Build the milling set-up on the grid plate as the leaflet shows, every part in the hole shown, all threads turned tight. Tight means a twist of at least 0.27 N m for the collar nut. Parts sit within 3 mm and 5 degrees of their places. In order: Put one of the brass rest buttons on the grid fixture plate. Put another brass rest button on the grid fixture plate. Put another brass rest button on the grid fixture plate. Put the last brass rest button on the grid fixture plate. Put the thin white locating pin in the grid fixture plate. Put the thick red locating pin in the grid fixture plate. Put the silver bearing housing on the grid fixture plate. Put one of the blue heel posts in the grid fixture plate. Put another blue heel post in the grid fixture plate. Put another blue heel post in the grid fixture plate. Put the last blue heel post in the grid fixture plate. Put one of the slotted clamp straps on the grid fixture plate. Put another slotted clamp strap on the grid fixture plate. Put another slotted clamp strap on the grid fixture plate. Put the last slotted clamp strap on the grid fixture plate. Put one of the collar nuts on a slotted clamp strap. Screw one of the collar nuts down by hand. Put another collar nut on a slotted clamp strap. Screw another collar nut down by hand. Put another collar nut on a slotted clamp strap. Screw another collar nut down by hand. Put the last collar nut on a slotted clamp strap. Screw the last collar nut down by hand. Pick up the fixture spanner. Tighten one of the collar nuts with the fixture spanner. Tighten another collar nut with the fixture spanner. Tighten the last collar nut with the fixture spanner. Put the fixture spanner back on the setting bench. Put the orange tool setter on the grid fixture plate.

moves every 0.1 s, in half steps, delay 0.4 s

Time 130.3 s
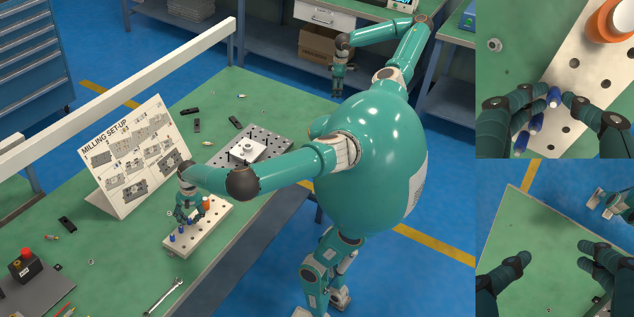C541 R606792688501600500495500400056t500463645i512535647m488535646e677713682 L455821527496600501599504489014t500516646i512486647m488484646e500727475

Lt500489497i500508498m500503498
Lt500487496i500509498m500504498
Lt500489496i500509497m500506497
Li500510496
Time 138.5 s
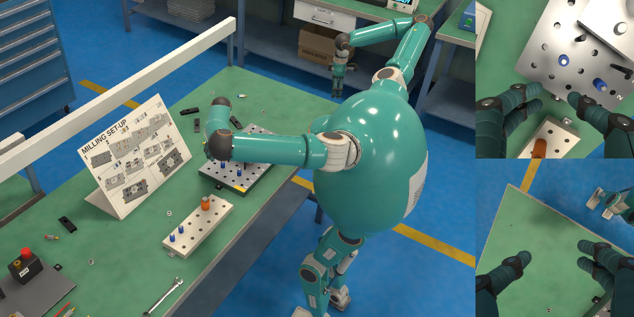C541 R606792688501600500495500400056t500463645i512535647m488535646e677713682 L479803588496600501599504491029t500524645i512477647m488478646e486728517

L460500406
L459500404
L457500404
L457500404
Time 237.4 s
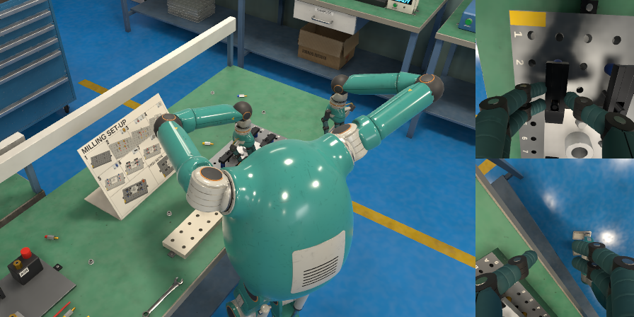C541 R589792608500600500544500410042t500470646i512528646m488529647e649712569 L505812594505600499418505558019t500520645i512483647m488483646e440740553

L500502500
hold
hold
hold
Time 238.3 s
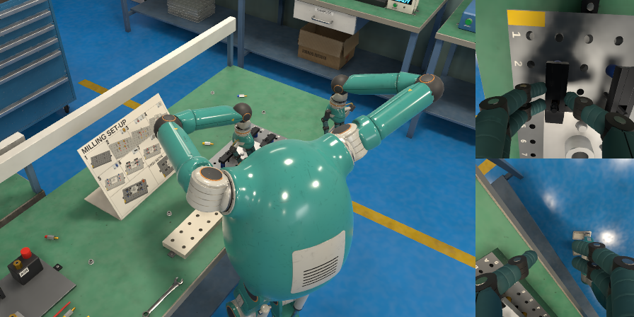C541 R589792608500600500544500410042t500470646i512528646m488529647e649712569 L505813594505600499418505558019t500520645i512483647m488483646e440741553

Lt500505500i500493500m500494500
Lt500508500i500491500m500491500
Lt500506500
hold
Li500498500
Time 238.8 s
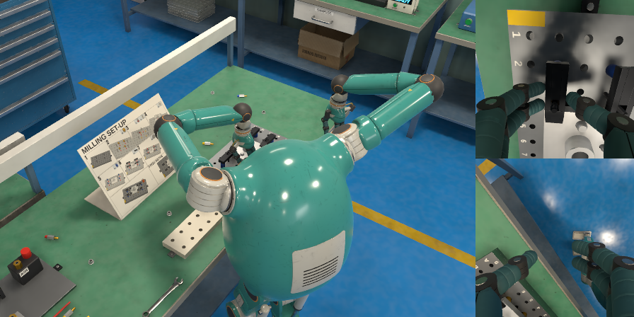C541 R589792608500600500544500410042t500470646i512528646m488529647e649712569 L505813594505600499418505558026t500523645i512480647m488480646e440741553

hold
hold
L500474500503498503500
L501450499503498506500
L501442499501500507500
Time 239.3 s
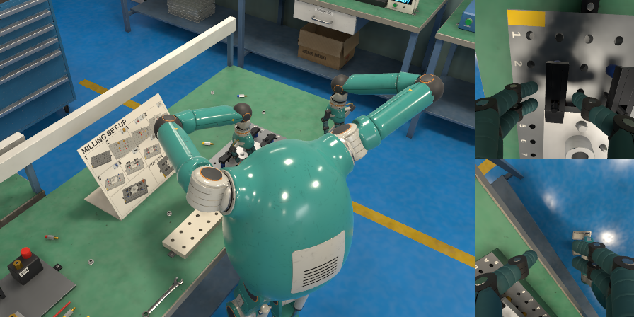C541 R589792608500600500544500410042t500470646i512528646m488529647e649712569 L505813594505600499418505558041t500530645i512472647m488472647e440741553

L501450499500500506500
L500470500501500504500
L500490500
hold
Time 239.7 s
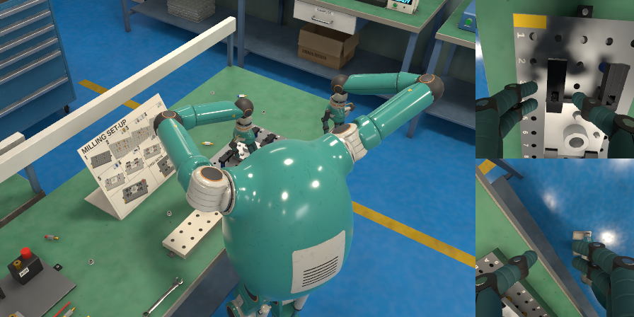C541 R589792608500600500544500410042t500470646i512528646m488529647e649712569 L505806594502600500418502557041t500530645i512471647m488471647e441737553

hold
Lt500503502i500497501m500497501
Lt500513504i500487503m500487503
Lt500529504i500473503m500473503
Lt500534501i500462500m500462500
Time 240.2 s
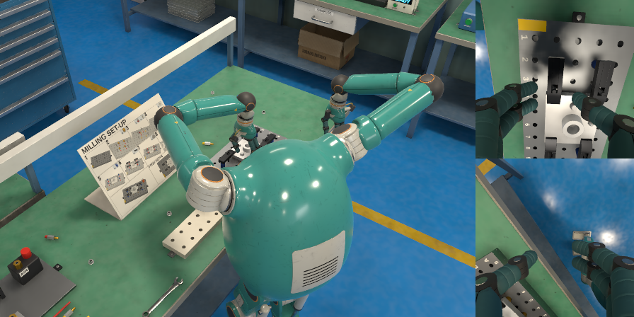C541 R589792608500600500544500410042t500470646i512528646m488529647e649712569 L505801594500600501418499557041t500530645i512471647m488471647e441733554

Lt500532496i500471498m500471498
Lt500519496i500480496m500480496
Lt500510497
hold
Lt500501499
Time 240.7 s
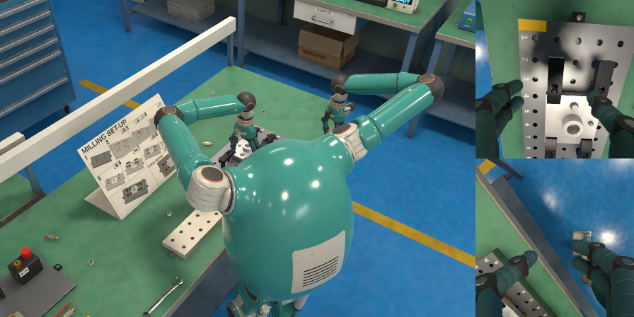C541 R589792608500600500544500410042t500470646i512528646m488529647e649712569 L505801594500600501418499557093t500556650i512446651m488446650e441732554

L490500490499508501500t500492500i500508500m500508500
L468500473499520501500t500488500i500512500m500512500
L444502454500532500500t500489500i500511500m500511500
L427502443500542500500t500491499i500510499m500511499
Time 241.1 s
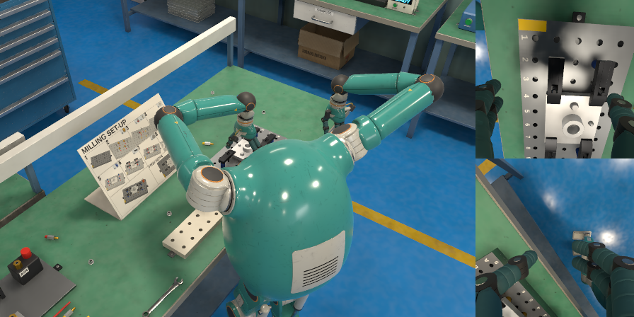C541 R589792608500600500544500410042t500470646i512528646m488529647e649712569 L505801594500600501418499557126t500575646i512427647m488427647e441733554

L422502437499546501500t500493499i500510499m500511499
L420502435499546501500t500494500i500511500m500511500
L420502435497546500500t500494500i500512500m500513499
L420502435496548501500t500493500i500512496m500513494
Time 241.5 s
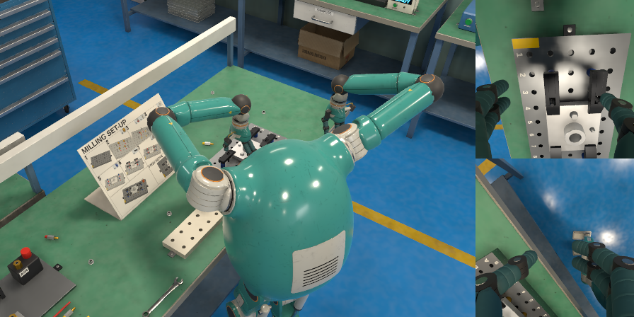C541 R589792608500600500544500410042t500470646i512528646m488529647e649712569 L498801588500600501427499568109t500564646i512438647m488438647e434732550

L420502435499548501500t500492500i500512492m500513490
L422502434499546501500t500492500i500513485m500513486
L420502433499546501500t500491497i500512488m500511490e447482406
L420502435499548501500t500491493i500510492m500510494e455478402
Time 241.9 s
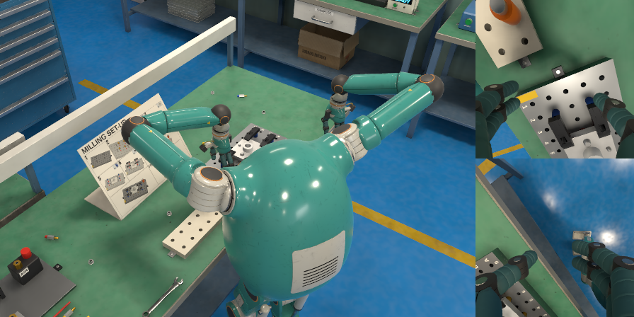C541 R589792608500600500544500410042t500470646i512528646m488529647e649712569 L480801574500600501455499590088t500556646i512450647m488451646e416731536

L420502435499548501500t500491489i500509497m500508498
L422502434497548503500t500488487i500506499
L422502434499548501500t500489491i500504500
L420502435499548501500t500491495
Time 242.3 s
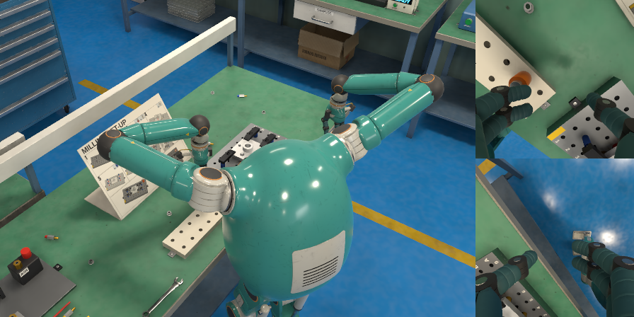C541 R589792608500600500544500410042t500470646i512528646m488529647e649712569 L462802559499600501490499600060t500546645i512468633m488469633e403729516

L420502435499548501500t500494498
L420502435497548500500t500498501
L422502434497548500500t500497500
L422500434499548501500
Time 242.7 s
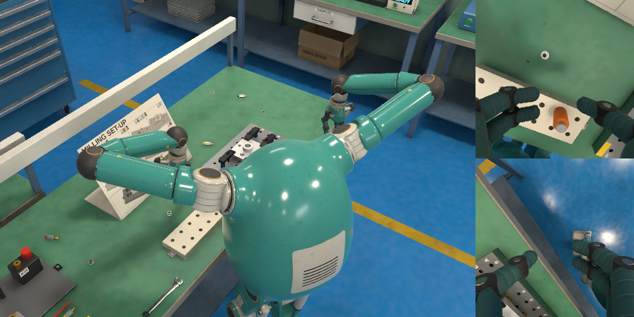C541 R589792608500600500544500410042t500470646i512528646m488529647e649712569 L444802544498600501527499596038t500531631i512476631m488477631e396725491

L420500435499548501500
L420502435499548501500
L420502435500548500500
L420502435500548500500
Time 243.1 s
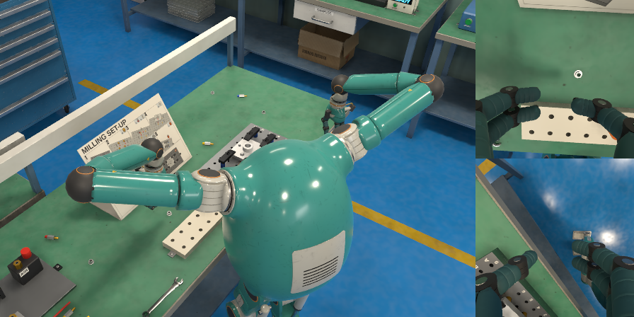C541 R589792608500600500544500410042t500470646i512528646m488529647e649712569 L426803530498600501560500580032t500526630i512477631m488477631e397719465

L422502434499548501500e535482447
L422502434499550501500
L420504435500550500500
L420512435500548500500
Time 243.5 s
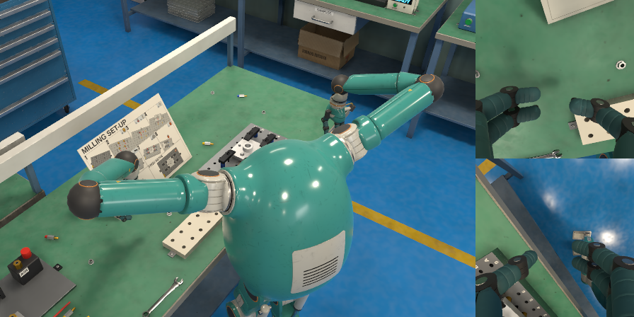C541 R589792608500600500544500410042t500470646i512528646m488529647e649712569 L409803515498600502584501554030t500524630i512477631m488477631e406713446

L427530443500544503500
L440556453500536503500
L458570468499526501500
L479568487
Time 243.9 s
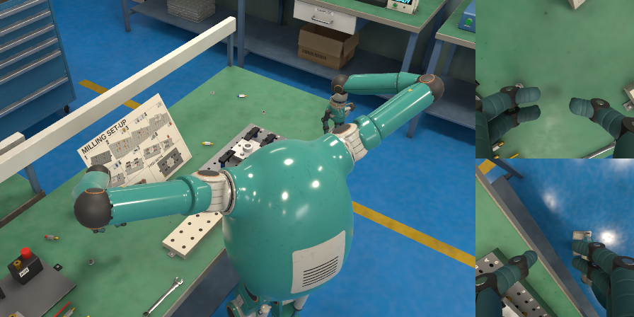C541 R589792608500600500544500410042t500470646i512528646m488529647e649712569 L391804501498600502598501520030t500524630i512477631m488477631e412709437

L493550496500504500500
L499522499
hold
hold
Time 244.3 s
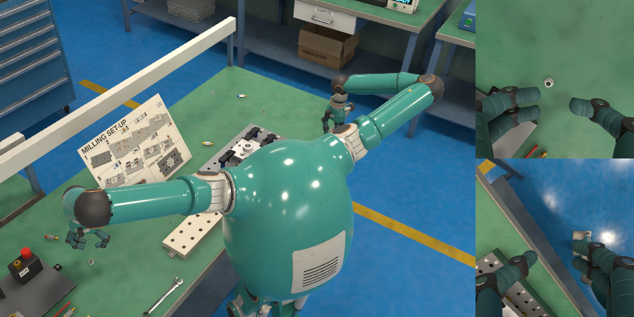C541 R589792608500600500544500410042t500470646i512528646m488529647e649712569 L377815490498600502600502492030t500524630i512477631m488477631e411710438

hold
hold
hold
L501498499
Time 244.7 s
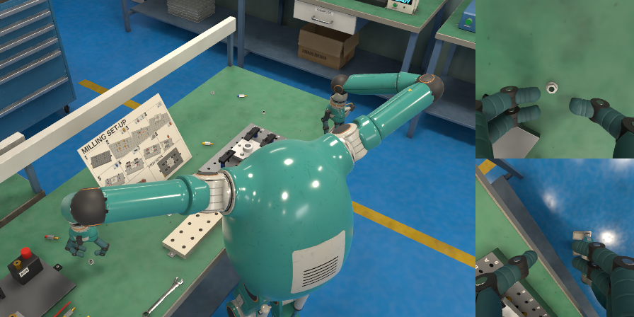C541 R589792608500600500544500410042t500470646i512528646m488529647e649712569 L376821489499600502600502491030t500524630i512477631m488477631e408712441

L501496499
hold
hold
hold
L494524500497508500500
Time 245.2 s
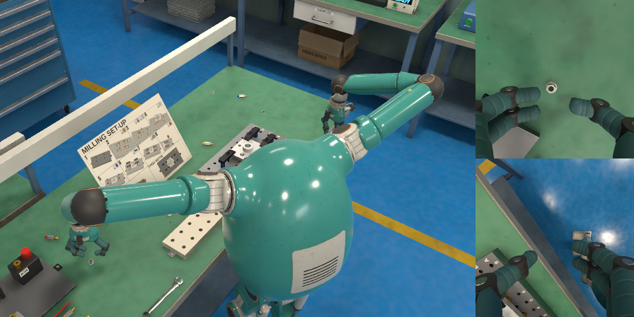C541 R589792608500600500544500410042t500470646i512528646m488529647e649712569 L377821489498600502600502491030t500524630i512477631m488477631e408712441

L490546498496516499500
L492548500496514499500
L494538500499508499500
L499522499500504500500
hold
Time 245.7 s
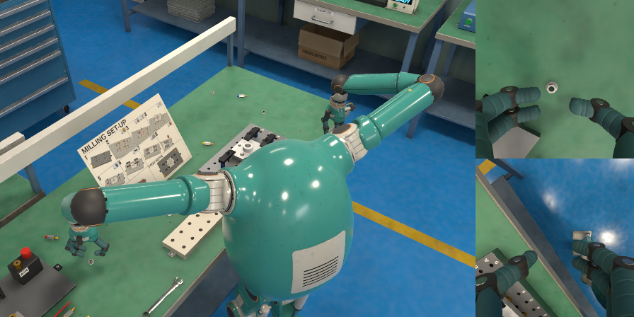C541 R589792608500600500544500410042t500470646i512528646m488529647e649712569 L376822489498600502599502488030t500524630i512477631m488477631e408713442

hold
hold
hold
L500504500
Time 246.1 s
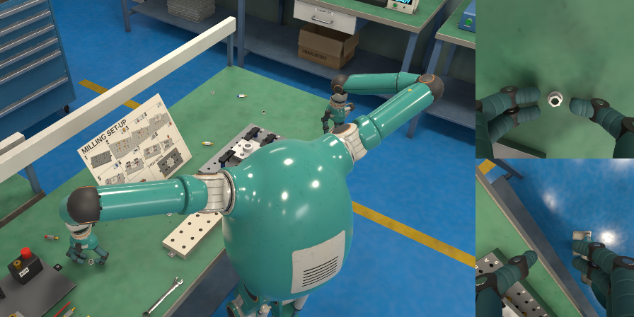C541 R589792608500600500544500410042t500470646i512528646m488529647e649712569 L375831489500600500598500481030t500524630i512477631m488477631e404717447

L500506500
L499506499
L499504499
L500504500
L500504500
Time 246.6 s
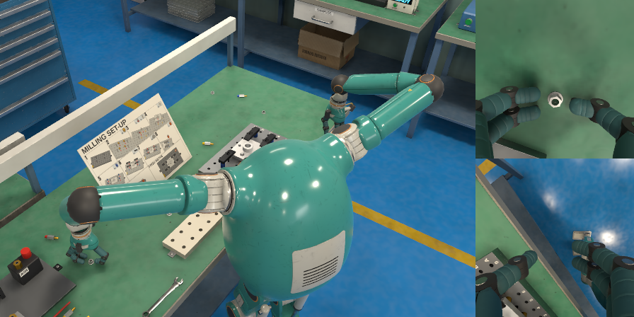C541 R589792608500600500544500410042t500470646i512528646m488529647e649712569 L375831489499600500598501481030t500524630i512477631m488477631e404717447

L500506500
L500494500
hold
hold
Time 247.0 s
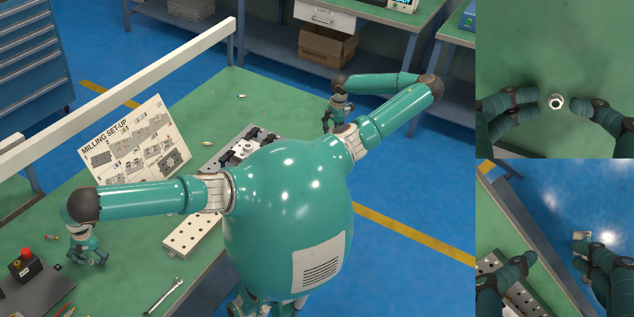C541 R589792608500600500544500410042t500470646i512528646m488529647e649712569 L375832489499600500598501481030t500524630i512477631m488477631e403718447

hold
hold
hold
L500496500t500496500i500505500m500505500
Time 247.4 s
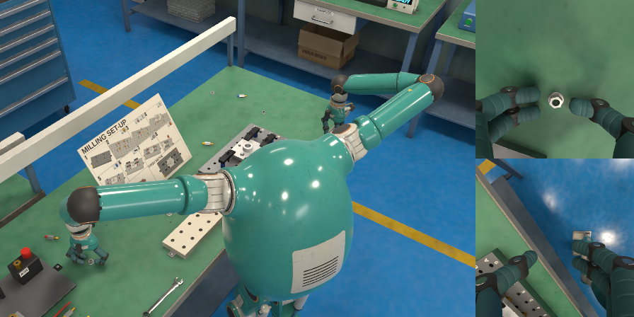C541 R589792608500600500544500410042t500470646i512528646m488529647e649712569 L375831489499600500598501481030t500524629i512477631m488477630e404717447

hold
Lt500496500i500505500m500505500
Lt500497500i500505500m500505500
Lt500497500i500505500m500505500
Lt500497500i500505500m500505500
Lt500496500i500505500m500505500
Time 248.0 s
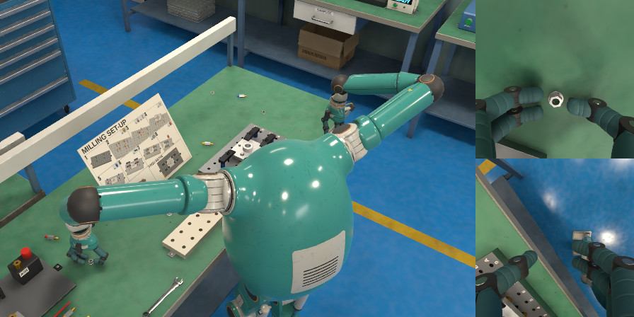C541 R589792608500600500544500410042t500470646i512528646m488529647e649712569 L375831489499600500598501481023t500521630i512481631m488481631e404717447

Lt500496500i500505500m500505500
Lt500496500i500505500m500505500
Lt500496500i500505500m500505500
Lt500496500i500505500m500505500
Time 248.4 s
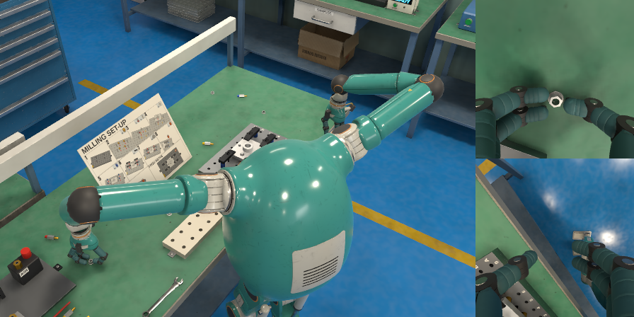C541 R589792608500600500544500410042t500470646i512528646m488529647e649712569 L375831489499600500598501481014t500518630i512486631m488487631e404717447

Lt500500499i500501499m500500499
Lt500499498i500501499m500501499
L500502500
L500502500t500498499i500502499
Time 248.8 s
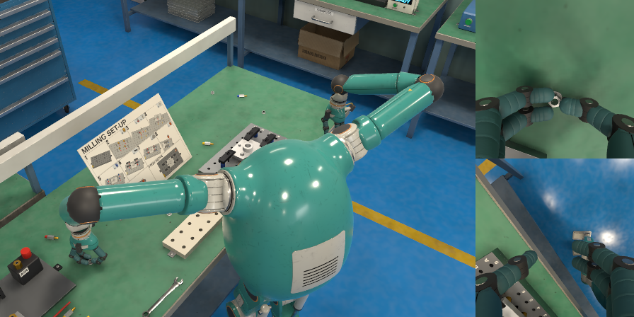C541 R589792608500600500544500410042t500470646i512528646m488529647e649712569 L375831489499600500598501481004t500513630i512492631m488492631e404717447

L500502500
L500504500m500502500
hold
L500502500m500502499
hold
Lt500497499m500503498
Li500502499
